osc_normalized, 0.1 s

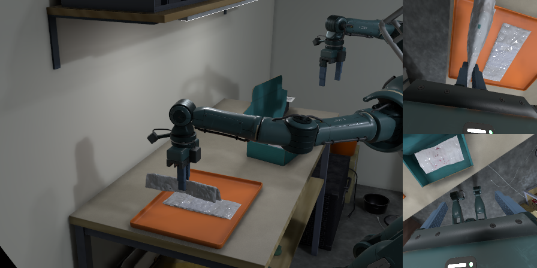R 402 -111 283, 0 0 -100, 0 -100 0, 110. L 406 679 134, -1 0 -100, 32 -95 0, 11. Base. Camera -417 1522 738, 62 -69 -36, -74 -67 1

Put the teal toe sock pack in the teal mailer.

[0.000, 0.000, 0.000, 0.000, 0.000, 0.000, -1.00, 0.000, 0.000, 0.000, 0.000, 0.000, 0.000, 0.80, 0.005, -0.024, 0.014]
